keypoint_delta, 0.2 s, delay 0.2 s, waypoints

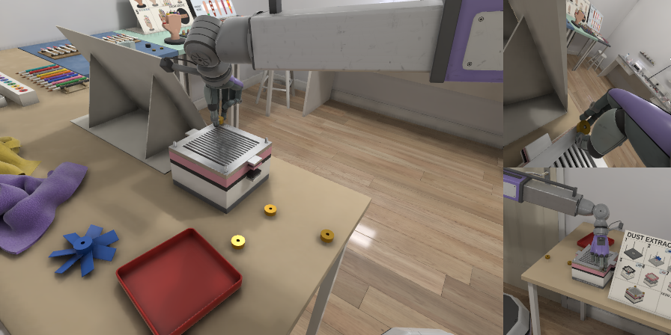R -65 339 675, 1 100 0, 17 0 99, 20, tips 15 29 122, 24 64 123, 6 64 124, -9 31 78, -18 32 70. Base. Camera 1216, 3 58 81, 100 -5 0

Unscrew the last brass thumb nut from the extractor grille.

R500500499503501517497501485t501512497i498493499m500492497r501499496l502499496
